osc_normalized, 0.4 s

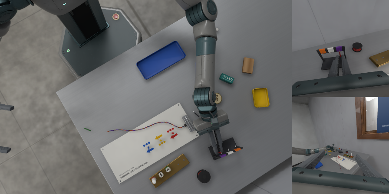R 393 -452 1109, 72 69 -7, 65 -70 -30, 128. L 907 84 842, 83 -22 -51, -26 -97 0, 11. Base. Camera 653 -109 1892, -10 8 -99, 61 80 0

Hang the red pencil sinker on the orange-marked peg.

[0.000, 0.000, 0.000, 0.000, 0.000, 0.000, -1.00, 0.001, -0.001, -0.003, 0.000, 0.000, 0.000, 0.88, 0.000, 0.000, 0.000]
